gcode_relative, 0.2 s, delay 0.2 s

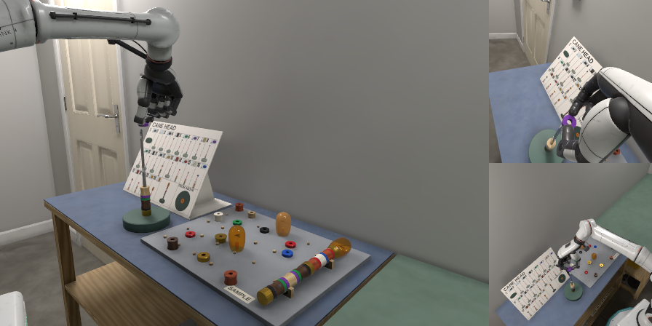R 527 281 299, -26 13 -96, 59 80 -6, 10, tips 25 43 155, 25 85 157, 9 63 94, -14 59 84, -30 58 76. Base. Camera 220 -689 429, 54 80 -24, 83 -56 0

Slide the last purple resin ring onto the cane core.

G91 G1 X-0.1 Y0.3 Z-4.3 A0.0 B0.0 C0.0 S0.0
M100 (middle) 0.0 -0.1 -1.2
